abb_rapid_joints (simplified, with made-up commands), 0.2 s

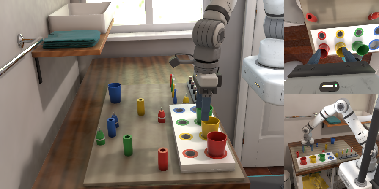R joints -47 35 102 -2 42 49, 437 399 156, 4 0 -100, -1 -100 0, 72. Torso joints 564. Base. Camera 606 1225 570, 0 -92 -40, -100 1 -4
MoveAbsJ [-47.3,34.7,101.6,-2.5,41.8,49.5], v10, fine, tool0;
g_MoveTo 72.2;
Set_torso [564.0];
Set_base [0.0,0.0,0.0];

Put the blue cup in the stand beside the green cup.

MoveAbsJ [-42.2,33.6,104.7,-4.9,38.3,46.3], v300, fine, tool0;
